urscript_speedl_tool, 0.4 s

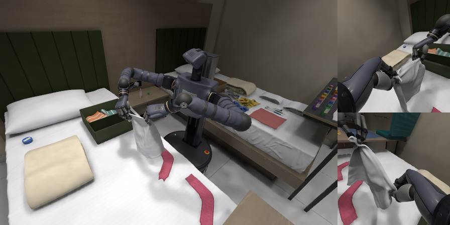R -204 590 794, 39 88 -26, -32 -14 -94, 0, tips 14 40 125, 23 51 126, 4 50 127, -12 47 122, -28 49 109. L -63 493 663, -27 91 31, 96 22 20, 0, tips 15 -39 125, 22 -53 126, 4 -50 125, -13 -47 121, -28 -49 109. Base. Camera 1437, 4 56 83, 100 -7 0

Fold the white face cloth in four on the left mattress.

speedl(in_tool([0.003, -0.031, -0.076, -0.19, -0.02, 0.30]), a=5) # right
rq_move(255) # right
set_thumb([0.000, 0.000, 0.000]) # right
set_index([0.000, 0.000, 0.000]) # right
set_middle([0.000, 0.000, 0.000]) # right
set_ring([0.000, 0.000, 0.000]) # right
set_little([0.000, 0.000, 0.000]) # right
speedl(in_tool([-0.026, -0.001, 0.046, 0.08, 0.07, -0.30]), a=5) # left
rq_move(255) # left
set_thumb([0.000, 0.000, 0.000]) # left
set_index([0.000, 0.000, 0.000]) # left
set_middle([0.000, 0.000, 0.000]) # left
set_ring([0.000, 0.000, 0.000]) # left
set_little([0.000, 0.000, 0.000]) # left
set_base([0.000, 0.000, 0.000])
